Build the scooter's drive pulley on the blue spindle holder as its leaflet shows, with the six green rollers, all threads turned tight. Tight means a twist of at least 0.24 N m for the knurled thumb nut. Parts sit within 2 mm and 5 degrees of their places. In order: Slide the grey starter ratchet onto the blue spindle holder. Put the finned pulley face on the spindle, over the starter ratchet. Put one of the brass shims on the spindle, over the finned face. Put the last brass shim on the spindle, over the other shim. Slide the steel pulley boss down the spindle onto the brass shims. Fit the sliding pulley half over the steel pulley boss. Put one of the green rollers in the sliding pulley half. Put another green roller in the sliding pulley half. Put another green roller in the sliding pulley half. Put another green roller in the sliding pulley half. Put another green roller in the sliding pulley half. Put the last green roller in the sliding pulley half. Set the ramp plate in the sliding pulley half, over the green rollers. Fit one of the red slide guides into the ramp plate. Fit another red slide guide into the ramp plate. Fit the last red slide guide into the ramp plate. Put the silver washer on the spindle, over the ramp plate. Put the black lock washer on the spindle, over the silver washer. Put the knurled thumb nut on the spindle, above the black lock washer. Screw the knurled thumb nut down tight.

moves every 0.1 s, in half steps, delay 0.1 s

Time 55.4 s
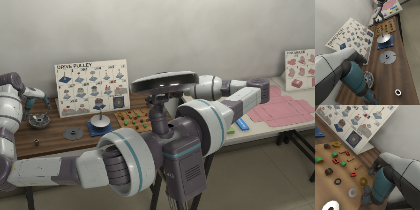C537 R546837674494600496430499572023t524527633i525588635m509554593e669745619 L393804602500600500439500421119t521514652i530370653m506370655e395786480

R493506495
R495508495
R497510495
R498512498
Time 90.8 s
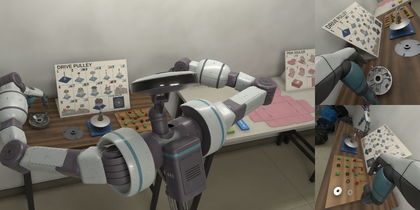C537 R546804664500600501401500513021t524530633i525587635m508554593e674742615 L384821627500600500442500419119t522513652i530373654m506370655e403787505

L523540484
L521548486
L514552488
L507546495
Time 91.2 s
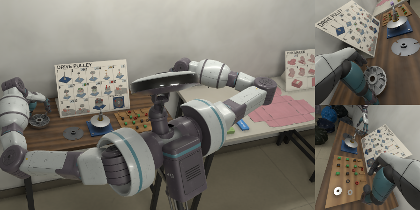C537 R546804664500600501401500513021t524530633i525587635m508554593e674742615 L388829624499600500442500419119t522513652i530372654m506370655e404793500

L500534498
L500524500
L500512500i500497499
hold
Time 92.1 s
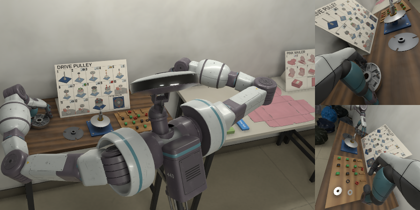C537 R546804664500600501401500513021t524530633i525587635m508554593e674742615 L388836624500600500442500419119t522513652i530371654m506371655e405795500

Lt500493501i500505500m500505500
Li500506500m500505500
Lm500505500
Lm500505500
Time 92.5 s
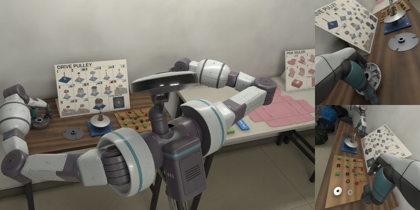C537 R546804664500600501401500513021t524530633i525587635m508554593e674742615 L388836624500600500442500419110t522507653i530378654m506376655e405795500

Lt500503500i500500501m500505500
Lt500497502i500505501m500501500
Lt500485504i499513502m500504500
Lt500473504i499520501m500508500
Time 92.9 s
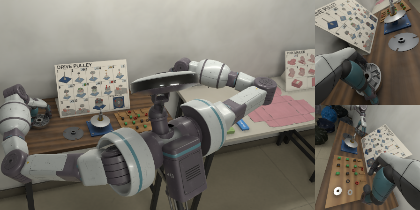C537 R546804664500600501401500513021t524530633i525587635m508554593e674742615 L388836624500600500442500419108t522508653i530379655m506380655e405795500

Lt500471503i499520501m500510500
Li499520501m500510500
L500492502i499521501m501510500e494490499
L502480500500498500500
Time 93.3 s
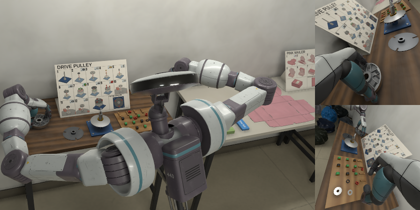C537 R546804664500600501401500513021t524530633i525587635m508554593e674742615 L388836624500600500442500419101t522503655i530382655m505381655e405796500

L508464499500494500500
L520456500500488500500
L543450500500480500500
L567450500500472500500
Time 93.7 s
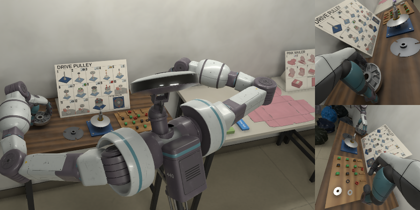C537 R546804664500600501401500513021t524530633i525587635m508554593e674742615 L391829624500600500446500416101t522503655i530382655m506382655e403794498

L590450498500464500500
L602448499500458498500
L610444500500456498500
L614444501500454498500
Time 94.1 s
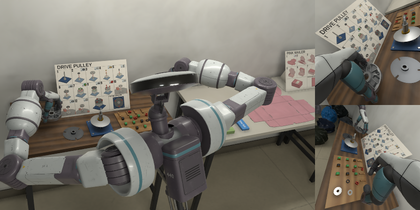C537 R546804664500600501401500513021t524530633i525587635m508554593e674742615 L409819623500600500470500405101t522503655i530382655m506382655e402795492

L614442501500454500500
L614442501500454500500
L614440501500454500500
L614444501500454500500
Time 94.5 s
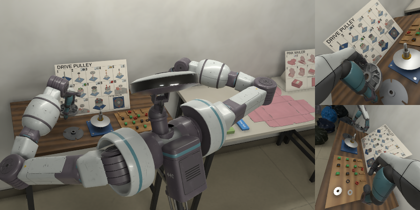C537 R546804664500600501401500513021t524530633i525587635m508554593e674742615 L431808623500600500502500400101t522503655i530382655m506382655e403796493

L606448501500458500500
L593454501500462500500
L573466501498470500500
L553482500498478500500
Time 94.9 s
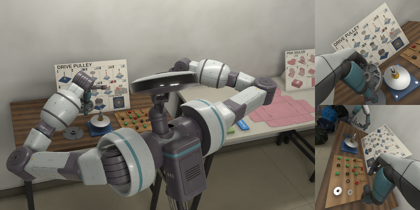C537 R546804664500600501401500513021t524530633i525587635m508554593e674742615 L452798622500600501531501405101t522503655i530382655m506382655e408797506

L530500502498488500500
L512512500
hold
hold
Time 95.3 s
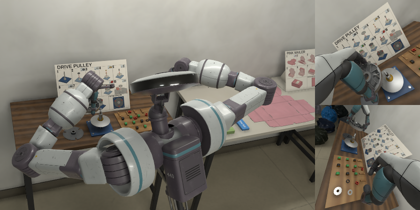C537 R546804664500600501401500513021t524530633i525587635m508554593e674742615 L457798622501600500538500407101t522503655i530382655m506382655e411798512

hold
L502500500t501475502m500510500
hold
hold
L509498504
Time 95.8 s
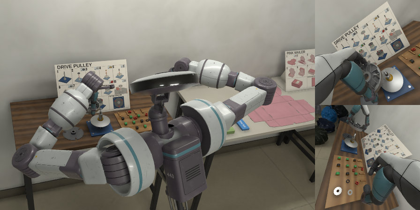C537 R546804664500600501401500513021t524530633i525587635m508554593e674742615 L457799622501600500538500407101t522503654i530383655m506382655e411798512

L523500510500500502500
L539500517e513496531
L551502524499502504500e517496538
L553500524e521498540
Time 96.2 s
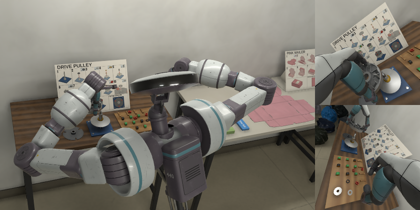C537 R546804664500600501401500513021t524530633i525587635m508554593e674742615 L463799624500600500537500407101t522503654i530383655m505382655e414798517

L547502521500502502500e520500536
L534500514
L523500510502502500500
L511504504
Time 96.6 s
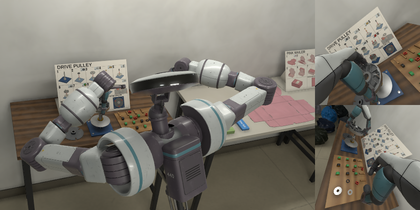C537 R546804664500600501401500513021t524530633i525587635m508554593e674742615 L471800628498600500536500407101t522503654i530383655m505382655e418798523

L504512501
L500520498
L498526500
L500526500
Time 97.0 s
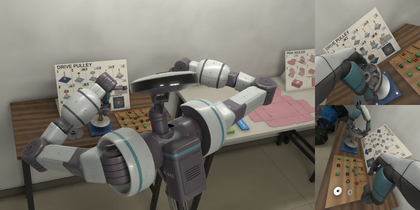C537 R546804664500600501401500513021t524530633i525587635m508554593e674742615 L472802628498600501536501407101t522503654i530383655m505382655e418799522

L500522500
L500522500
L500524498
L500526498
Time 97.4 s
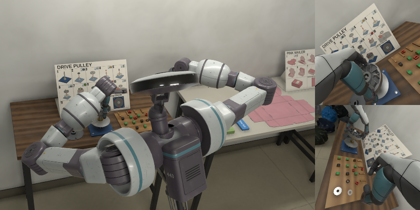C537 R546804664500600501401500513021t524530633i525587635m508554593e674742615 L472807629498600501536501407101t522503654i530383655m505382655e419802520

L500524500
L500532500
L502538500
L502534498e500510488
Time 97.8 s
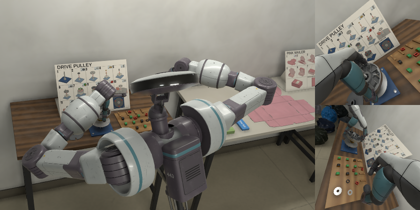C537 R546804664500600501401500513021t524530633i525587635m508554593e674742615 L472813628498600501536501407101t522503654i530383655m505382655e419805518

L500522500
hold
hold
hold
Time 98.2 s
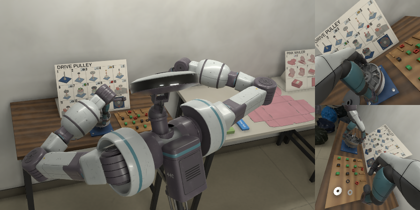C537 R546804664500600501401500513021t524530633i525587635m508554593e674742615 L472819628498600501536501407101t522503654i530383655m505382655e419807516

hold
Rt500502500i500498500 L500500500t500481502i500515501m500507500
Rt500505500i501495500 Lt500494501i500505501m500502500
Ri501495500 Lt500501500i500499500m500499500
Ri501495500
